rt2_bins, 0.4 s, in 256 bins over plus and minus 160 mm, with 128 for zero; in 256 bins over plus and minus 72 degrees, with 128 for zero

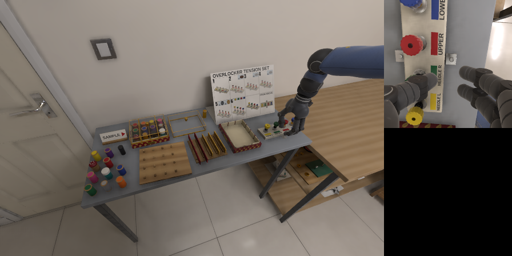R 783 -452 71, 1 1 -100, -93 -36 -1, 30, tips 0 -27 176, 15 26 178, -15 26 178. Base. Head 4 43. Camera 139 -4 655, 72 6 -69, 7 -100 -1

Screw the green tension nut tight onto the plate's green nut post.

0 157 153 128 128 128 128 204 128 129 128 128 128 128 128 128 128 128 128 128 128 128
